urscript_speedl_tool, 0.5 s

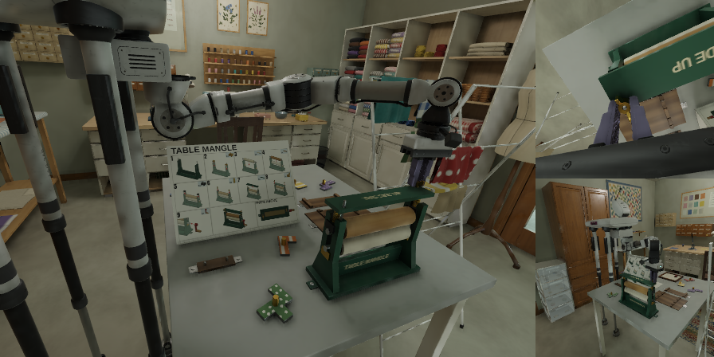R 409 249 618, 0 100 0, -98 0 -19, 16. Base. Camera 500, 2 39 92, 100 -6 0

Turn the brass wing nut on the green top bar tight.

speedl(in_tool([0.000, 0.000, 0.000, 0.00, 0.00, 0.49]), a=5)
rq_move(254)
set_base([0.000, 0.000, 0.000])
